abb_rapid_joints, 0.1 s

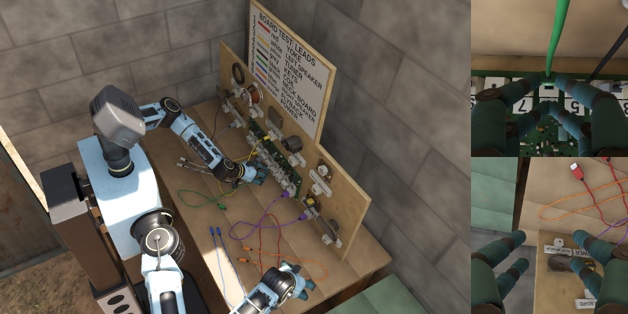R joints 98 112 -110 130 80 -47 -91, 409 -385 206, 54 20 -82, -34 94 0, 50, tips 19 -33 131, 19 33 131, -19 33 131, -19 -33 131. L joints 65 32 -105 93 1 -59 13, 592 108 74, 83 -2 -56, 0 100 -2, 10, tips 18 11 130, 19 -15 130, -19 -5 130, -19 5 130. Torso joints 765. Base. Camera 15 -732 1318, 31 59 -75, 88 -47 0
T_ROB_R: MoveAbsJ [97.7,111.8,-109.7,130.0,80.2,-47.4,-90.8], vmax, fine, tool0;
T_ROB_R: g_MoveTo 50.2;
T_ROB_R: Set_thumb [18.8,-33.3,130.8];
T_ROB_R: Set_index [18.6,33.2,130.9];
T_ROB_R: Set_middle [-18.6,32.8,130.7];
T_ROB_R: Set_ring [-18.6,-33.4,130.8];
T_ROB_L: MoveAbsJ [64.8,31.6,-105.0,92.7,0.8,-59.2,13.2], vmax, fine, tool0;
T_ROB_L: g_MoveTo 10.0;
T_ROB_L: Set_thumb [18.3,11.2,130.1];
T_ROB_L: Set_index [18.6,-15.0,130.5];
T_ROB_L: Set_middle [-18.6,-4.7,129.6];
T_ROB_L: Set_ring [-18.6,4.6,129.6];
Set_torso [764.6];
Set_base [0.0,0.0,0.0];

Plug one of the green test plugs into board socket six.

T_ROB_R: g_MoveTo 50.5;
T_ROB_R: Set_thumb [18.8,-33.3,131.6];
T_ROB_R: Set_index [18.6,33.5,131.0];
T_ROB_R: Set_middle [-18.6,33.7,131.0];
T_ROB_R: Set_ring [-18.6,-33.7,130.9];
T_ROB_L: MoveAbsJ [65.5,31.7,-104.2,91.6,2.1,-57.5,12.6], vmax, fine, tool0;
T_ROB_L: g_MoveTo 0.2;
T_ROB_L: Set_thumb [18.3,-14.7,115.1];
T_ROB_L: Set_index [18.6,24.8,103.5];
T_ROB_L: Set_middle [-18.6,30.1,101.6];
T_ROB_L: Set_ring [-18.6,-30.2,101.6];
Set_base [-0.1,0.1,0.0];
